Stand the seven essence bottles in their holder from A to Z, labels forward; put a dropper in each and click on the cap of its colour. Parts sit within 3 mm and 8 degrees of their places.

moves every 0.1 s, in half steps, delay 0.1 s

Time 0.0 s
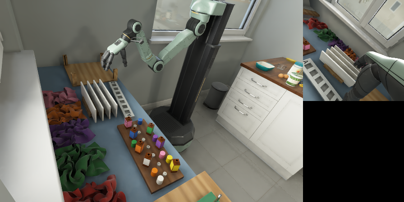C536 R465620495500600500424500435115t519487648i527625649m505626650r484626645e531629547

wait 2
Ri501500500m501500500r500488501
Ri502500500m502500500r500451492
Ri503500500m502500500r502430465
Rm502500500r503440438
Rr504472445
hold
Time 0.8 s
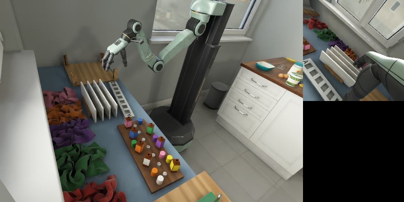C536 R465620495500600500424500435115t519487647i530625649m507626650r485554611e531629547

Rr500500491
hold
R500496500
R500484500e500484500
R500466500e500466500
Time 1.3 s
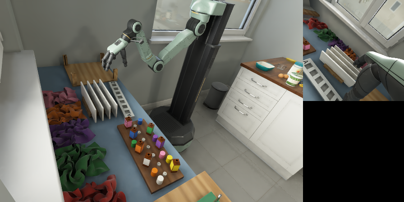C536 R465620495500600500424500435115t519487647i530625649m508626650r487548580e531629547

R500454500e499456498
R501450502e496454498
R500452500e497456497
R500458500e500460500
R500462500e501462502
